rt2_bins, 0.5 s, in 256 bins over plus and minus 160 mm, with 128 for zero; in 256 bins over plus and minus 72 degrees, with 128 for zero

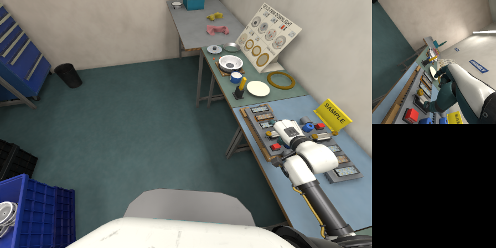R 436 -359 147, 46 -19 -86, 85 37 37, 48, tips 15 4 124, 15 90 125, 7 43 74, -10 41 66, -21 39 60. Base. Camera 63 0 709, 57 4 -82, 7 -100 0

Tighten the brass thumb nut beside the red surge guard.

1 128 128 128 128 128 128 129 128 128 128 128 128 128 128 128 128 128 128 128 128 128 128 128 128 128
